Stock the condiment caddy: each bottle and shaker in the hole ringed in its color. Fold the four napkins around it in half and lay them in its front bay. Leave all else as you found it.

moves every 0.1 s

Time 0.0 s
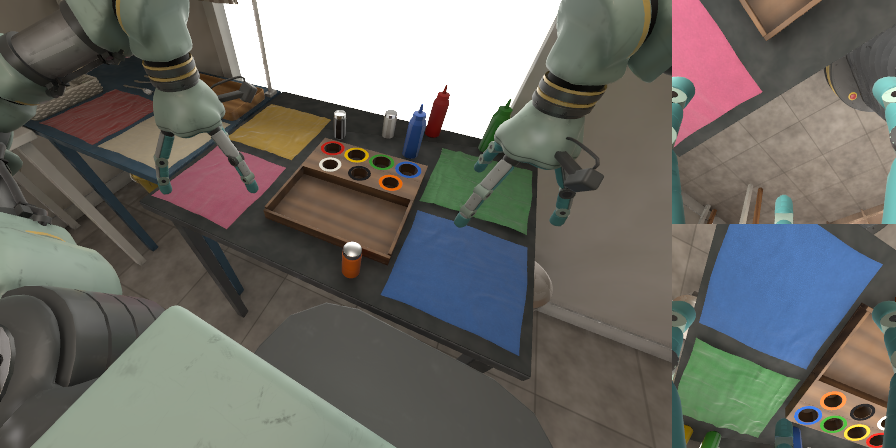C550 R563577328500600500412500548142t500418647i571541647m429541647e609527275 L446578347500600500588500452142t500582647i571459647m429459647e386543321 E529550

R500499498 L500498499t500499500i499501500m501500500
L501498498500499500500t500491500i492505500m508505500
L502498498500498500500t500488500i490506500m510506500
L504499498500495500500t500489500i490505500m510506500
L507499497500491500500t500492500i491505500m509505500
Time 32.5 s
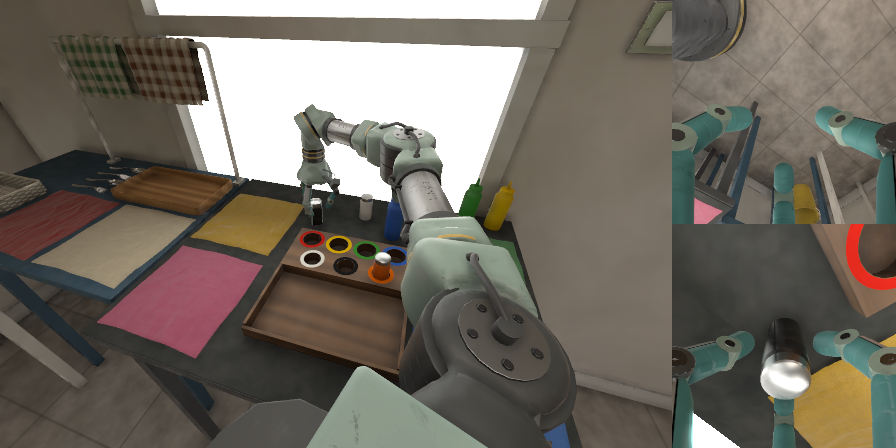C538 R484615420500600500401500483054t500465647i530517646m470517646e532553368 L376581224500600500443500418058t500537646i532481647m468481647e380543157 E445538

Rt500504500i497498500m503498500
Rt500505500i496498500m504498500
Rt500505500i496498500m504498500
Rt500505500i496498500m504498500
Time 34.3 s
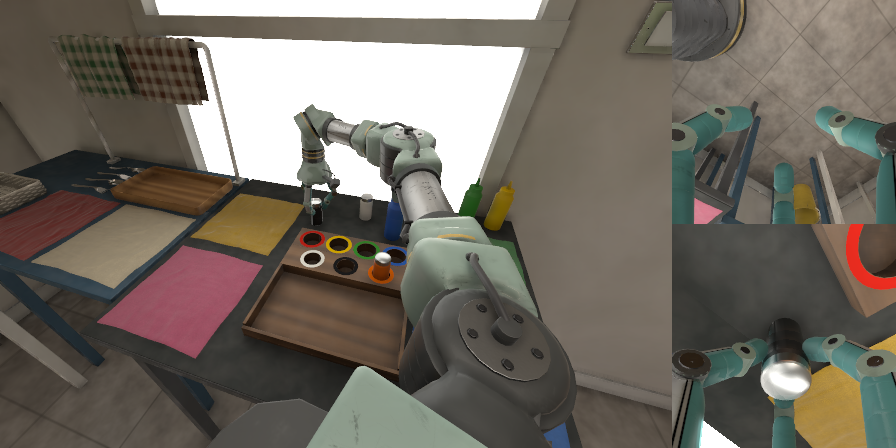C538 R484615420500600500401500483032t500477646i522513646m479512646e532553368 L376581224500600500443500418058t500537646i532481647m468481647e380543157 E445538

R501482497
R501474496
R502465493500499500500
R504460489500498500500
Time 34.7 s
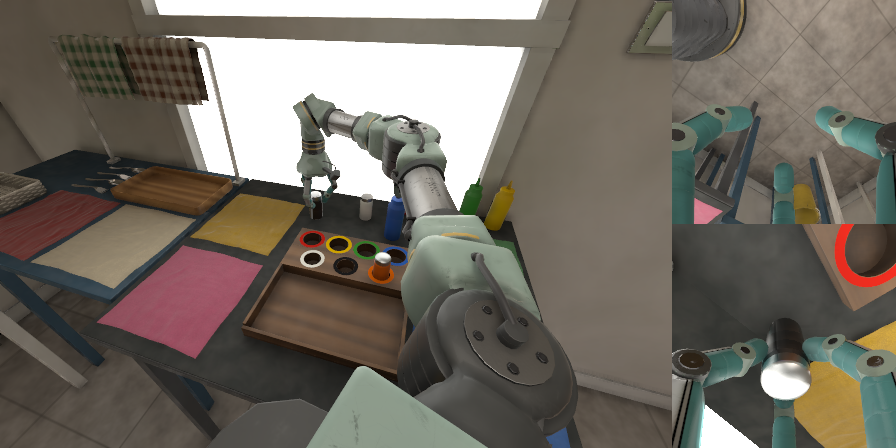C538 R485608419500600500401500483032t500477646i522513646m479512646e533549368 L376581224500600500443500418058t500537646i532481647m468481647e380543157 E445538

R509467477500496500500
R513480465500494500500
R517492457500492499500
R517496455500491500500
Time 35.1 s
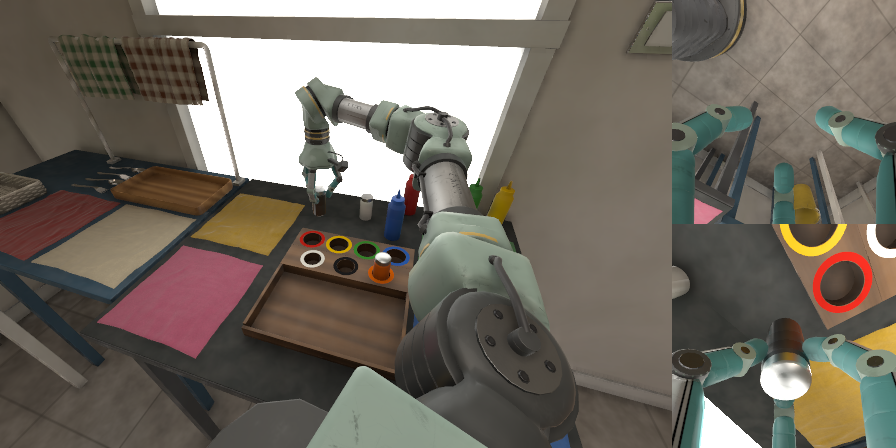C538 R489599409500600500403500476032t500477646i522513646m479512646e544547366 L376581224500600500443500418058t500537646i532481647m468481647e380543157 E445538

R517498454500491500500
R517498454500492500500
R517498454499492500500
R517498455499492500500
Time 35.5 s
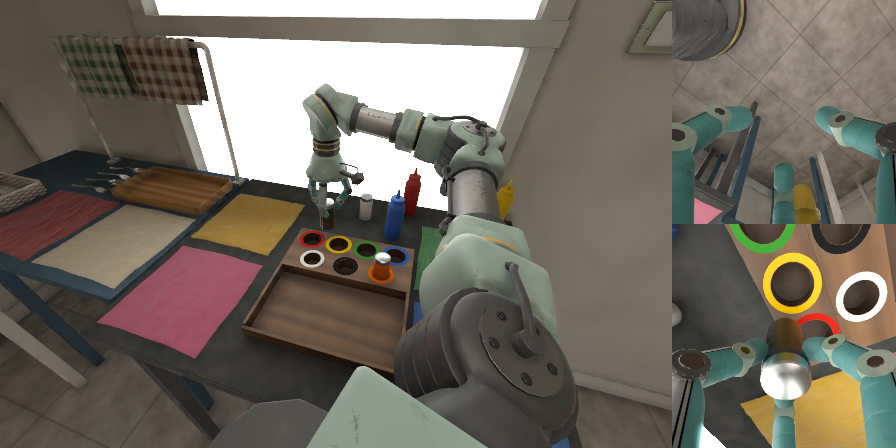C538 R495599393500600501406500466032t500477646i522513646m479512646e558549363 L376581224500600500443500418058t500537646i532481647m468481647e380543157 E445538

R517498454499491500500
R517498454500491500500
R517499454499491500500
R516501457499492500500
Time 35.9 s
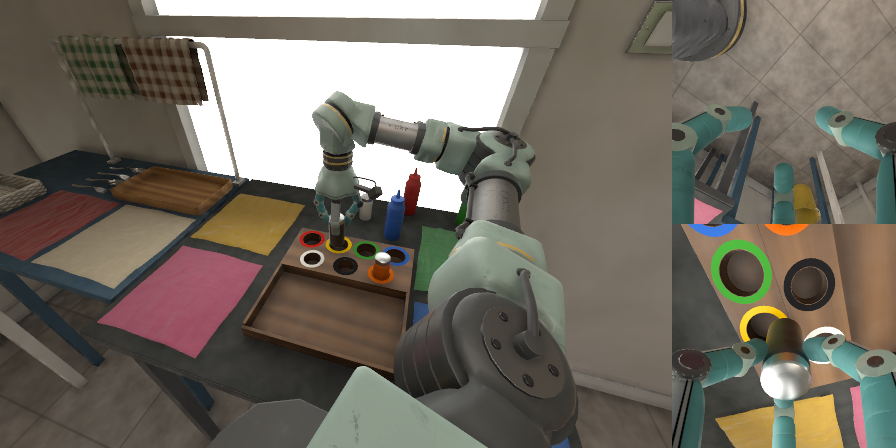C538 R501599377500600501410500456032t500477646i522513646m479512646e568552359 L376581224500600500443500418058t500537646i532481647m468481647e380543157 E445538

R513506465499494500500
R510511475500496500500
R505512486
R502511494
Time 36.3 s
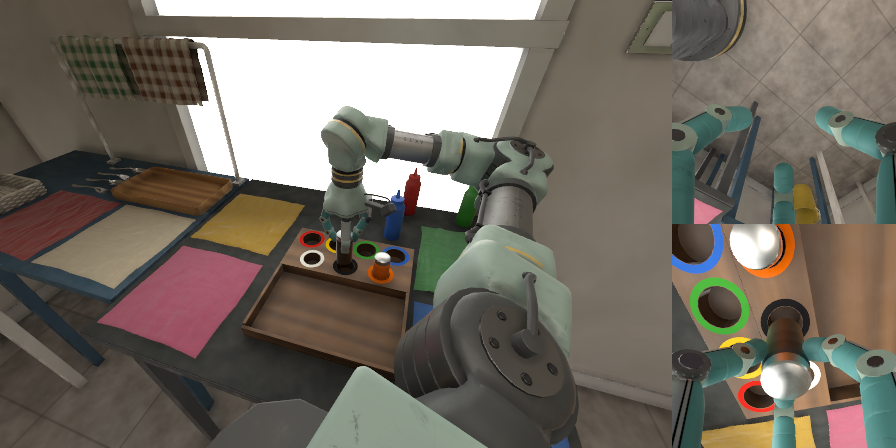C538 R505603367500600500413500451032t500477646i522513646m479512646e573554356 L376581224500600500443500418058t500537646i532481647m468481647e380544158 E445538

R500505498499499500500
hold
R501499499
hold
hold
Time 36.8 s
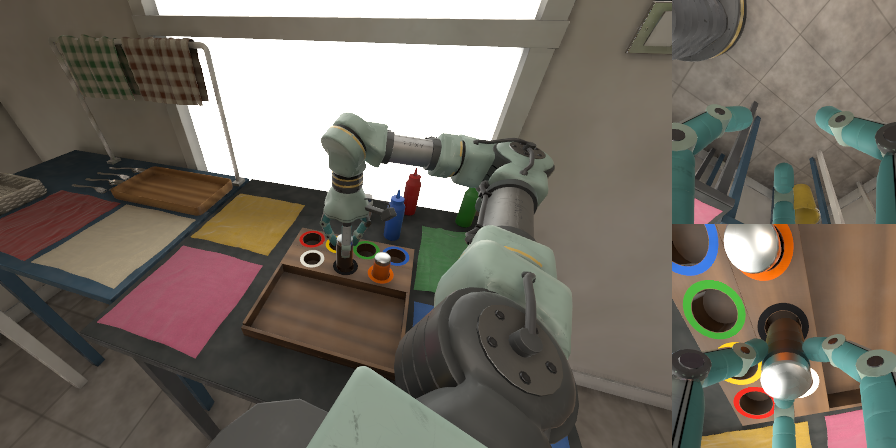C538 R505605367500600499413500450032t500477646i522513646m479512646e574555356 L376581224500600500443500418058t500537646i532481647m468481647e380544158 E445538

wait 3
R500499499
R501500500
R501502500
R502503500
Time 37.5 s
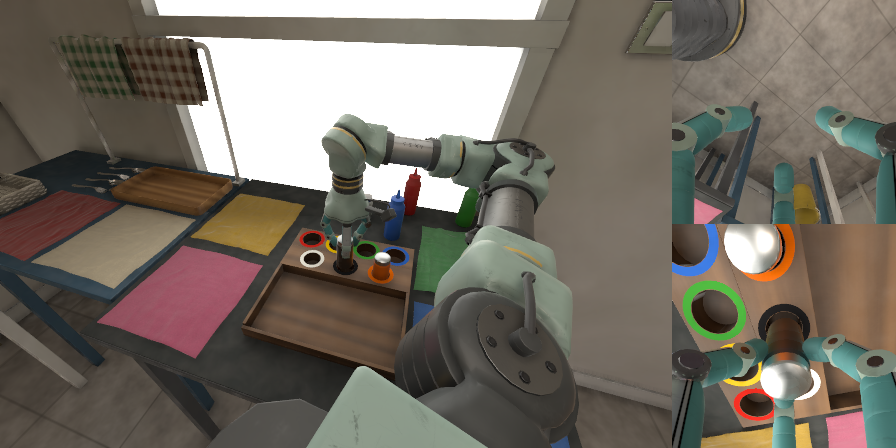C538 R505606367500600499413500450032t500477646i522513646m479512646e574555356 L376581224500600500443500418058t500537646i532481647m468481647e380543157 E445538

R501504499
R501504499
R501504499
R501505499
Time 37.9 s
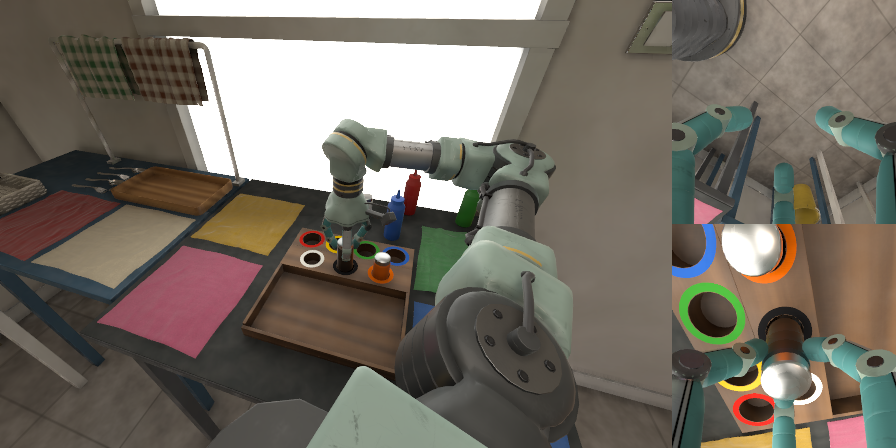C538 R505608368500600499413500450032t500477646i522513646m479512646e574555355 L376581224500600500443500418058t500537646i532481647m468481647e380544157 E445538

R500505499
R500505499
R500505499
R501505499
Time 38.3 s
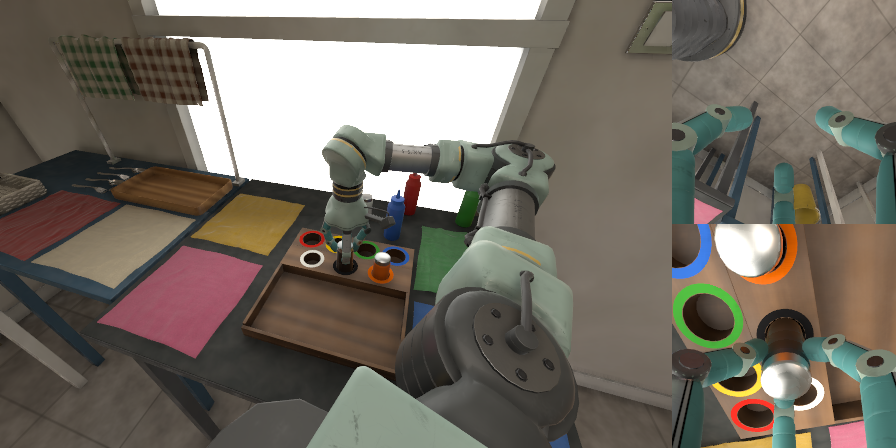C538 R505610368500600499413500450032t500477646i522513646m479512646e574555355 L376581224500600500443500418058t500537646i532481647m468481647e380544157 E445538

R501505499t500511496i484489493m516492493
R501504499
R500505499
R500505499
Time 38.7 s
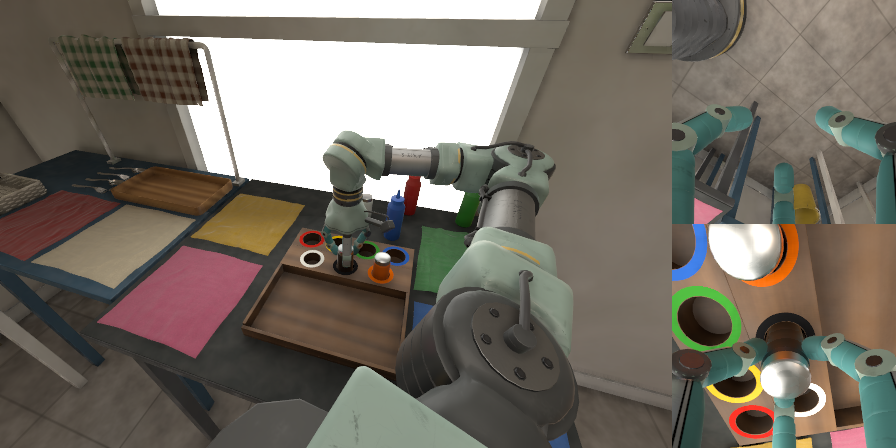C538 R505613368500600499413500450032t500477646i522512646m480512646e574556355 L376581224500600500443500418058t500537646i532481647m468481647e380544157 E445538

R500505499
R500503499
R500498499
R501498499
